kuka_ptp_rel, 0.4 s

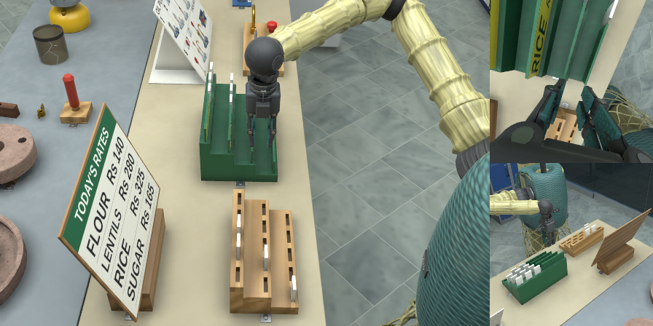R joints 128 56 68 118 -67 -90 -44, 614 -251 167, -1 -1 -100, -98 -20 1, 30. Torso joints 474. Camera 459 763 1027, 14 -72 -68, -98 -21 2

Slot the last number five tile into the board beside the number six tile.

PTP_REL {A1 -0.78, A2 -9.37, A3 2.30, A4 -0.52, A5 3.10, A6 3.39, A7 7.71}
